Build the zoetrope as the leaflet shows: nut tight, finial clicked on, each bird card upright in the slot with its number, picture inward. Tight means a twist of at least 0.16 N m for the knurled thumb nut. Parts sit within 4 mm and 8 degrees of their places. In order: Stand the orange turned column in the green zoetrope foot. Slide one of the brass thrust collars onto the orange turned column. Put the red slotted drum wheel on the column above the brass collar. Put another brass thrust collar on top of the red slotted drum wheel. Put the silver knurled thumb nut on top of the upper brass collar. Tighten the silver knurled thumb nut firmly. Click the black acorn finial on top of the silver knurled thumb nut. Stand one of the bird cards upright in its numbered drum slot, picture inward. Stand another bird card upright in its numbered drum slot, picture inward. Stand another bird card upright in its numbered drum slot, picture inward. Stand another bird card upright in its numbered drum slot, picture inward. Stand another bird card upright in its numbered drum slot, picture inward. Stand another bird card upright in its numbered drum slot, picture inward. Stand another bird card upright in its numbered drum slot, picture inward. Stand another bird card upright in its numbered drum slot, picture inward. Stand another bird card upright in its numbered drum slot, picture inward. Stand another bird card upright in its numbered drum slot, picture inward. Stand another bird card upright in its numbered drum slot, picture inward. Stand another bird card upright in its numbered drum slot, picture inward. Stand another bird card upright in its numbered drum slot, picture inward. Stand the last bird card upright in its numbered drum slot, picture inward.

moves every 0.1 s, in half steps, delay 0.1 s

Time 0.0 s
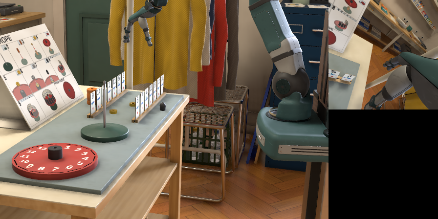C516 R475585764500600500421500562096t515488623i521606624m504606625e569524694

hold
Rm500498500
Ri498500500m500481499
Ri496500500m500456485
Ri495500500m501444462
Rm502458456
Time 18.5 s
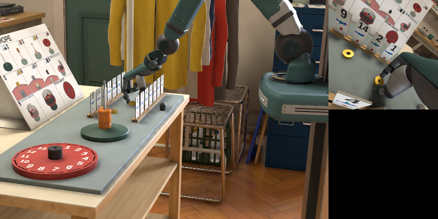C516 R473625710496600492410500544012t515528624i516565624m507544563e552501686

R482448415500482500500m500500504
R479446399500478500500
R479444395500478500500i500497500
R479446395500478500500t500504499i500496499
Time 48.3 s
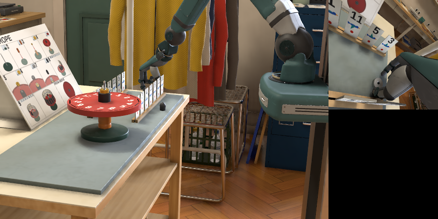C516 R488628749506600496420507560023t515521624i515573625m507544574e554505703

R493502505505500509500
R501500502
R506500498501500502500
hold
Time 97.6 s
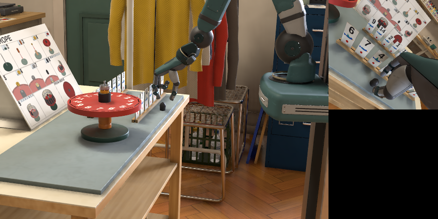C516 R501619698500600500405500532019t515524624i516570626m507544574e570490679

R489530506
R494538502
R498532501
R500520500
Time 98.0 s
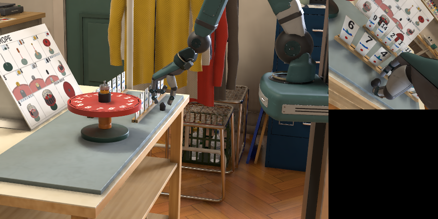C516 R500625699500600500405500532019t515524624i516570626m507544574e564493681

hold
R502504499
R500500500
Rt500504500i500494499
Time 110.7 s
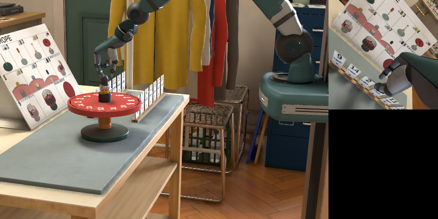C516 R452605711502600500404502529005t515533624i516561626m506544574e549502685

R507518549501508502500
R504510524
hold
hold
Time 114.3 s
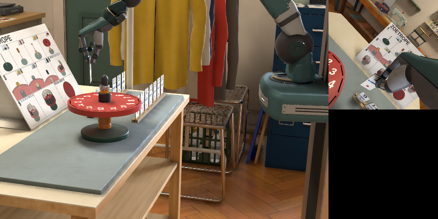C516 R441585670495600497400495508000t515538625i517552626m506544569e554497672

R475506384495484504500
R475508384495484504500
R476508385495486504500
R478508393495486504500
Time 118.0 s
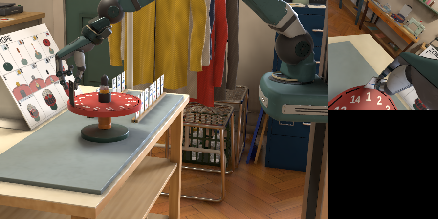C516 R434593622500599485400500495005t515532625i516559626m506544570e542508655

Rt500502500m500500502
Rm500500502
R500496500
R500484500
R501468504
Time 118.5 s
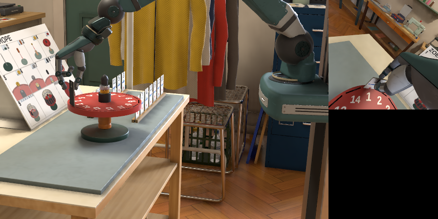C516 R434592622500599485400500495006t515532625i516561626m506544574e542508655

R505450519500502500500
R507444544502504499500
R512460574502508499500
R516484598504512499500
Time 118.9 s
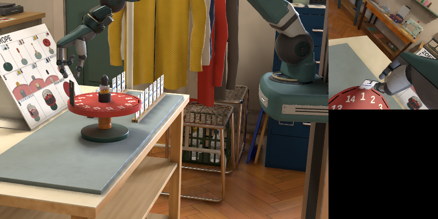C516 R435584626500599486400500497005t515533625i516561626m506544574e545504657

R520500608504514499500
R519508612504514501500
R518518610504514501500
R518528610504514499500
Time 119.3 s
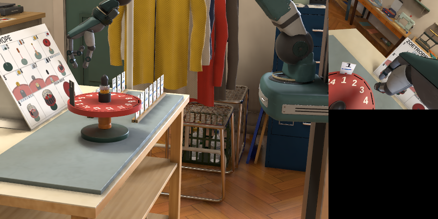C516 R439582647499599488400500506005t515533625i516561626m506544574e551500664

R517538607504514499500
R516544605504512499500
R518546604504512499500
R518548604504514499500
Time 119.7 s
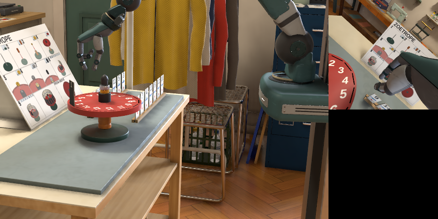C516 R443589668498600490401500516005t515533625i516561626m506544574e552499671

R518548604504514501500
R518548604504514499500
R518546602504514499500
R517544594504512499500
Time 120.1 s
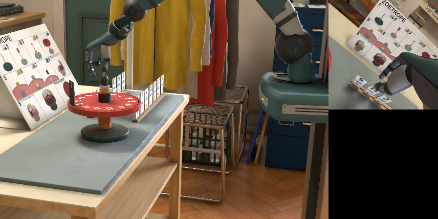C516 R447599689498600493403500525005t515533625i516561626m506544574e550500677

R513536572504510499500
R509524550502506499500
R503512526
hold
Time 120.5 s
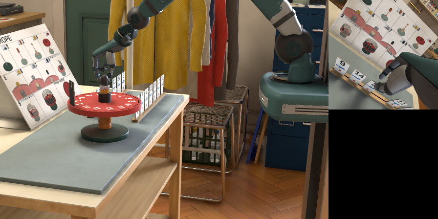C516 R449607704499600495405500532005t515533625i516561626m506544574e548503683

hold
hold
R501512502
R501528502
R501536502
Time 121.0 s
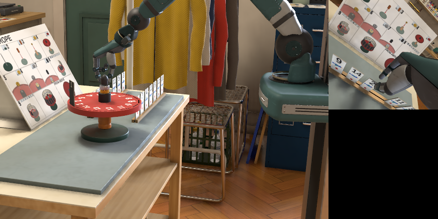C516 R450609705499600495405500532005t515533625i516561626m506544574e546504684

R500534500t500506500i500494500
R500522500
R500510500t500506500i501493500
Rt500506499i501493499
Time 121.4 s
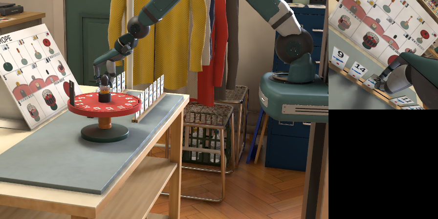C516 R449615705499600495405500532000t515537625i516556626m506544574e544506684

Rt500503499i501496499
Rt500505498i501495498m500499498
Rm500500497
Rt500505499m500500497
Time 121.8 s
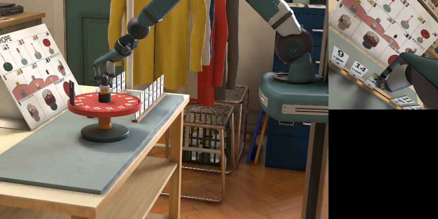C516 R449615705499600495405500532000t515539624i517553626m506544574e544506684

Rm500500497
Rm500500497
R500488500
R500470500
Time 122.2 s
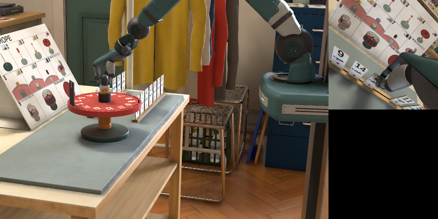C516 R450615705499600495405500532000t515540625i517554626m506544569e545506684

R500440500
R500416500
R499400492
R497398480499498503500
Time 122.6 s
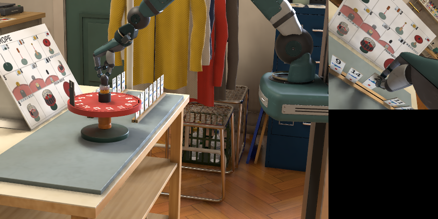C516 R449601705498600495405500532000t515540625i517554626m506544568e551500682

R489412453499494503500
R482434426497490503500
R476466404497488503500
R475488394496486506500
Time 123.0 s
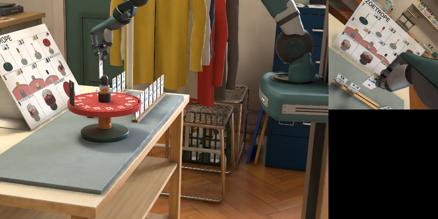C516 R447586696497600494404499529000t515540625i517554626m506544568e556496678

R473502391496486506500
R475504390496486506500
R475506390493488505500
R475506388493488505500
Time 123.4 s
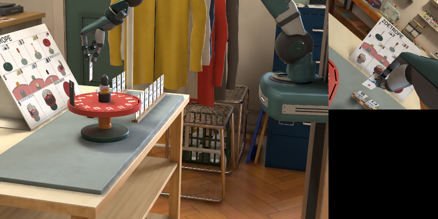C516 R442585675494599491402496519000t515540625i517554626m506544568e554497673

R475506388493486505500
R475506390495486504500
R476508392493488505500
R479510399493490505500t501505499
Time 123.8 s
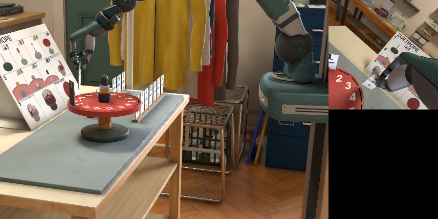C516 R436586650492599486401493509000t515540625i517554626m506544568e548501664

R485508423495492504500
R490504448497494503500
R495500474
R498500488
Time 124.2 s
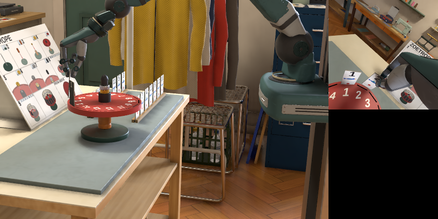C516 R432587636491598483400491504000t515541625i517554626m506544568e546504661

hold
hold
R503502501500502494500
R503506501498502490500
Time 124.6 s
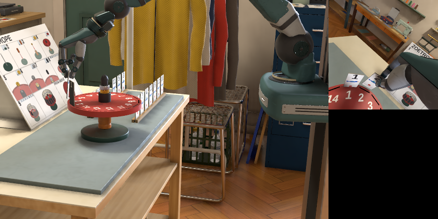C516 R432587635490598483400491504000t515541625i517554626m506544568e546504660

R503508501500502489500
R502508499499502492500
R501508502
R501508502
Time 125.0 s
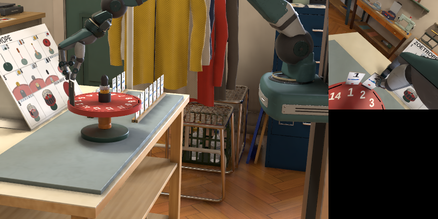C516 R433589635497598482400498506000t515541625i517554626m506544568e544505660

R499508503
R501508502
R501506502
hold
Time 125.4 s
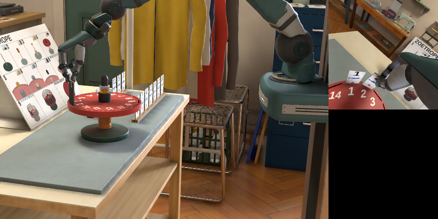C516 R433591636497598482400498506000t515541625i517554626m506544568e543506660

hold
R498504494499500498500
R496508489501498497500
R495510481503494497500
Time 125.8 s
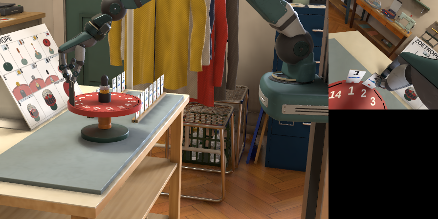C516 R433591635497598482400499506000t515541625i517554626m506544568e543506660

R496506472506490498500
R503502461511480500500
R508500450515472501500
R513500448518466502500
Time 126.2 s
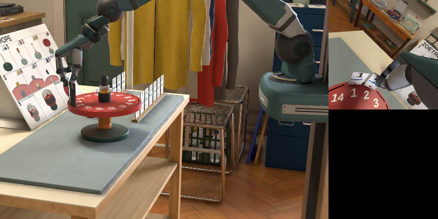C516 R432593630500599486400500498000t515541625i517554626m506544568e541508658

R515500448518466504500
R523500451518466504500
R526500454517468505500
R525500463514474503500
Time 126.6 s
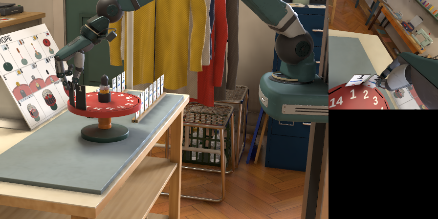C516 R435593620500600500403500474000t515541625i517554626m506544568e542508654

R520500474510480503500t502503499i500496499
R512500485t501501500i500499500
Rt500499500i500501500
R499500498500500500500t500497500i500503500
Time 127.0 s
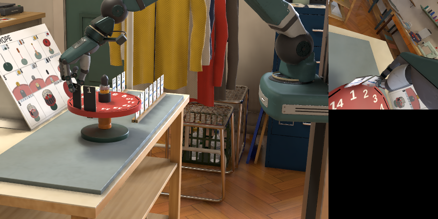C516 R439592615497600507408500460000t514540625i516555626m506544568e544507652

Rt501495500i500505500
Rt501492499i499508499m500500502
Rt500494500i499504500
Rt500497500i499502500m500500502
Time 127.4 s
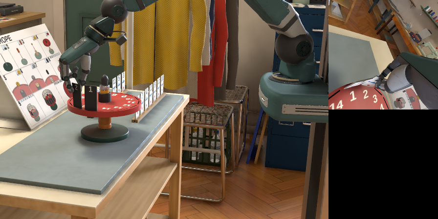C516 R439592615497600507408500460001t515535625i516559626m506544569e544507652

Rm500500502
Rm500500502
Rm500500502
R500496500m500500502
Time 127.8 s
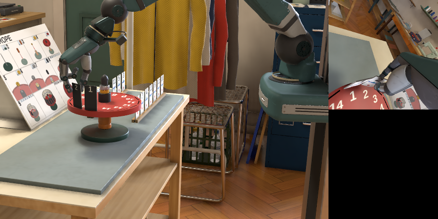C516 R439592615497600507408500460006t515532625i515561626m506544572e544507652

R500482500m500500502
R501464504
R505450526500502500500m500500501
R509446554500506500500
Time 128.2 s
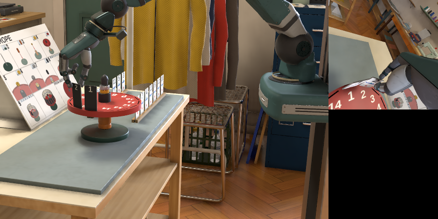C516 R439588615497600507408500460006t515532625i515561626m506544574e545506652

R513464584502512499500
R515486607503514501500
R517498617503516501500
R517500619503516501500
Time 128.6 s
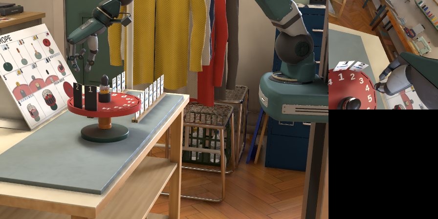C516 R442582633497600508405499468006t515532625i515561626m506544574e551500658

R518502621502518499500
R518508621504518499500
R516514622504518499500
R516520620504518501500
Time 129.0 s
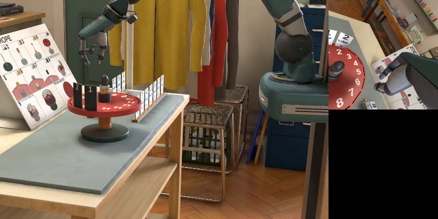C516 R447583660498599510402500482006t515532625i515561626m506544574e557496668

R517524619503518501500
R517526619504518501500
R517528619504518499500
R517528619504518499500
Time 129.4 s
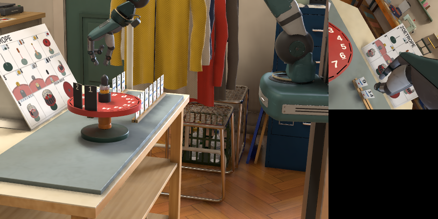C516 R451588684499599512400500495006t515532625i515561626m506544574e558495674

R517528619503518501500
R519528618503520501500
R517528619502518499500
R517528619504518499500
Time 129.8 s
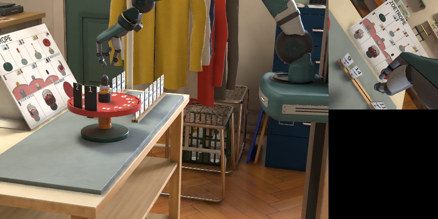C516 R455594707501599514400500508006t515532625i515561626m506544574e556497681

R517528619504518501500
R520528620504518501500
R520528620504518499500
R519528618504518499500
